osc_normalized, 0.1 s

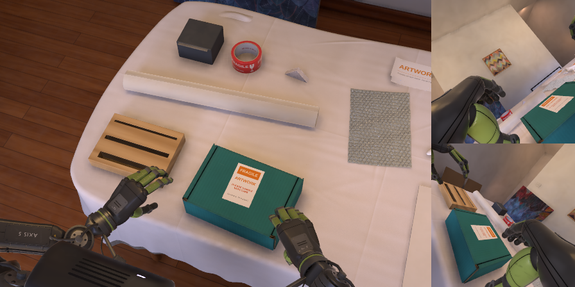R 404 -160 195, 32 28 -91, 69 59 42, 86, tips 15 -3 124, 21 97 126, 4 97 126, -13 97 122, -27 98 106. L 419 152 190, 69 -33 -64, -58 27 -77, 70, tips 14 -4 124, 21 -89 126, 4 -90 125, -12 -89 121, -27 -91 109. Base. Camera -57 -259 1353, 47 24 -85, 36 -93 -7

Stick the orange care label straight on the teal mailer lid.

[-0.005, -0.003, 0.001, 0.000, 0.000, 0.000, -0.79, 0.000, 0.000, 0.000, 0.000, 0.000, 0.000, 0.000, 0.000, 0.000, 0.000, 0.000, 0.000, 0.000, 0.000, 0.000, 0.000, 0.000, 0.000, 0.000, 0.000, 0.000, -0.47, 0.000, 0.000, 0.000, 0.000, 0.000, 0.000, 0.000, 0.000, 0.000, 0.000, 0.000, 0.000, 0.000, 0.000, 0.000, 0.000, 0.000, 0.000]
